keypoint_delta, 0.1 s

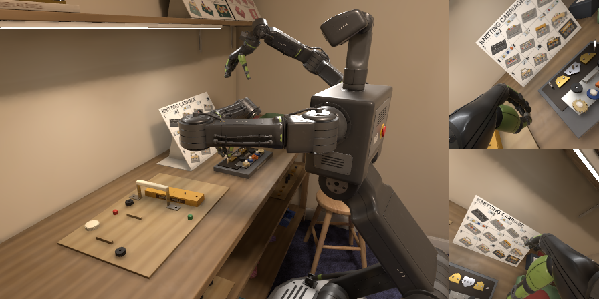R 53 189 1364, 0 100 0, -80 0 59, 96, tips 15 -12 123, 21 106 124, 4 106 125, -13 107 122, -28 104 102. L 0 454 1101, 0 100 -1, 79 -1 -61, 4, tips 15 -36 125, 24 -55 125, 6 -56 126, -10 -42 58, -22 -41 52. Base. Camera 574, -1 37 93, 100 1 0

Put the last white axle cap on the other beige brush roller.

R500500500500501500500501500t500500500 L536500547493500503506500503t500490497i500503499m500506497r500501501l501501501 B500500500
